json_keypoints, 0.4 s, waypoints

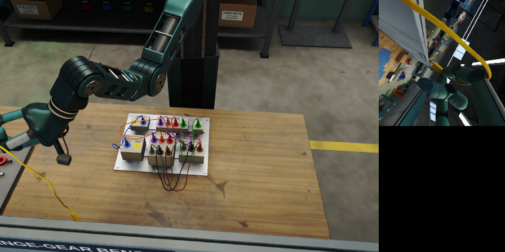R 610 -460 1360, 42 -90 -14, 6 -13 99, 16, tips 0 30 106, 8 5 149, -9 5 149. Base. Camera 988 -69 1866, -63 3 -77, 5 100 0
{"arm": {"points": [560.4, -351.8, 1376.9, 609.2, -457.3, 1342.1, 611.2, -462.0, 1378.0], "thumb": [0.0, 29.5, 106.5], "index": [8.3, 4.8, 148.8], "middle": [-8.7, 5.0, 148.9]}, "base": [0.0, 0.0, 0.000]}

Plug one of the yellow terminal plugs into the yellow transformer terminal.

{"arm": {"points": [560.2, -351.6, 1376.9, 609.5, -458.1, 1349.6, 610.7, -460.8, 1370.7], "index": [3.4, 1.9, 146.1], "middle": [-3.6, 2.0, 146.1]}}
